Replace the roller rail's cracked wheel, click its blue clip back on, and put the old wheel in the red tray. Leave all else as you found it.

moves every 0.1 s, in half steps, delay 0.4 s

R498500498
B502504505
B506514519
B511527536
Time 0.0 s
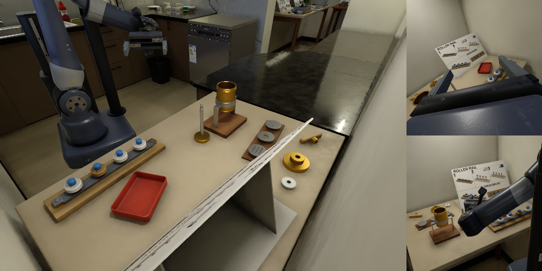C538 R458554423514509401401497486110e390506435

B515538550
B517545559
B518548564
B517546560
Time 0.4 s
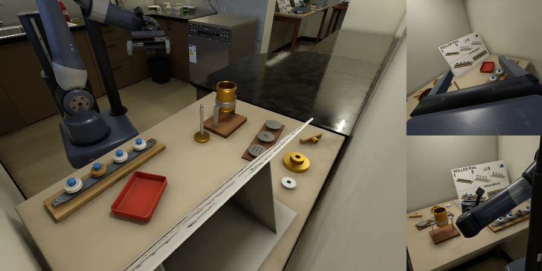C538 R462553427518509402402498482110e393506436

B515539552
B511529539
B506516522
hold
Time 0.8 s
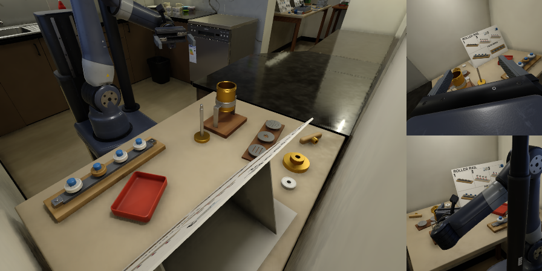C538 R484554448535509407407497465110e413506445

hold
hold
hold
R498502470506502500500
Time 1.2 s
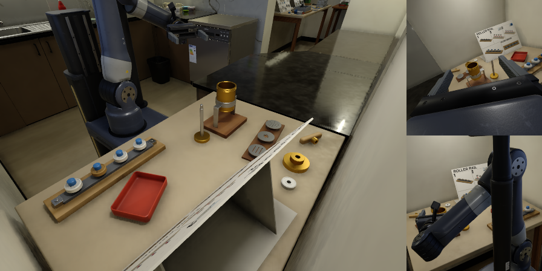C538 R494554462544509411410497456110e425505452

R494502438514506502492
R490504412520510504500
R488508398524512504492
R484512392526512504500
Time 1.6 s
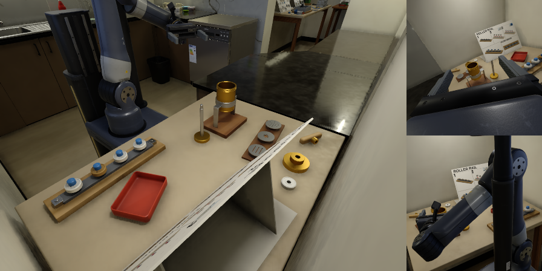C538 R493554461544509411410497456110e426506453

R480514392526510504495
R476516394526510502500
R472518394526512502495
R468520398526512504500
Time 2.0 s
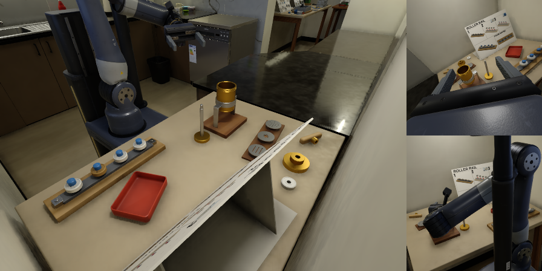C538 R492555441536524410407502463097e417505441

R464522400526512504495
R460526404526512504500
R456530406526510504495
R452532408526510504500
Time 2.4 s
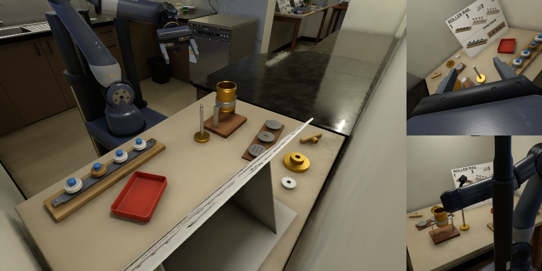C538 R486559418528542414404506472087e400507432

R448532412524512504495
R444536414526512504500
R442540420526512504495
R436542422524512504500
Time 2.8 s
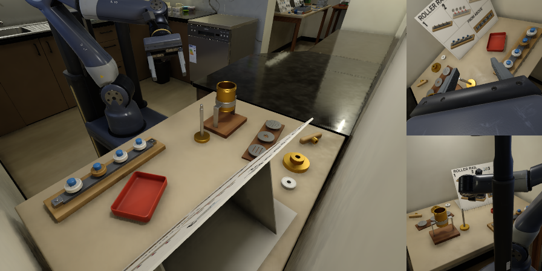C538 R478565397520560422402507481077e384512440

R434544426524512504495
R430546428526512504500
R428550432526512506495
R426550438524512506500
